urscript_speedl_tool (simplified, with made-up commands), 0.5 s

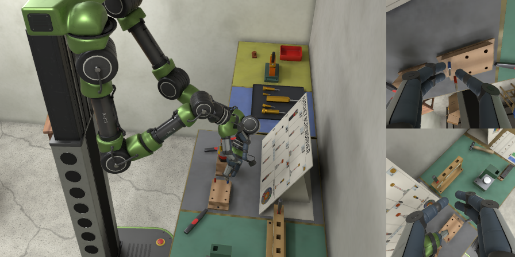R 148 1049 1158, 35 82 -46, -79 0 -61, 11, tips 0 -12 146, 12 17 146, -12 14 146. L 125 1290 1318, -18 98 4, -53 -7 -84, 18, tips 0 18 145, 12 -17 146, -12 -17 146. Base. Camera 2223, -1 62 78, 100 2 0

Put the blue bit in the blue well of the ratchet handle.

right: speedl(in_tool([0.000, 0.000, 0.000, 0.00, 0.00, 0.00]), a=5)
right: rq_move(233)
right: set_thumb([0.000, 0.000, 0.000])
right: set_index([0.000, 0.000, 0.000])
right: set_middle([0.000, 0.000, 0.000])
left: speedl(in_tool([0.005, -0.004, 0.027, 0.00, 0.00, 0.00]), a=5)
left: rq_move(219)
left: set_thumb([0.000, 0.000, 0.000])
left: set_index([0.000, 0.000, 0.000])
left: set_middle([0.000, 0.000, 0.000])
set_base([0.000, 0.000, 0.000])
